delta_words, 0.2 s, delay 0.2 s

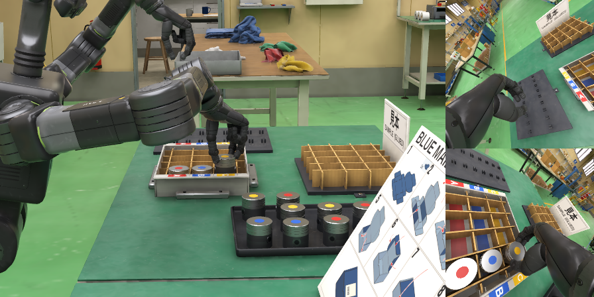R -1 414 1503, 1 100 2, 70 -2 71, 41, tips 15 18 124, 24 74 126, 6 74 125, -10 43 56, -22 42 51. L -126 229 1874, 0 100 0, -99 0 -17, 13, tips 15 -32 124, 23 -61 125, 6 -61 125, -10 -40 65, -21 -39 60. Base. Camera 486, 0 26 97, 100 2 0

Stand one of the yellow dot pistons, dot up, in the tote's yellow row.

R down 22 tipaway 0 close 15t501512498i499494499m500495499r500500501l500500499 L right 0t500499500i500500500m500500500r500500501l500500499 B500500500
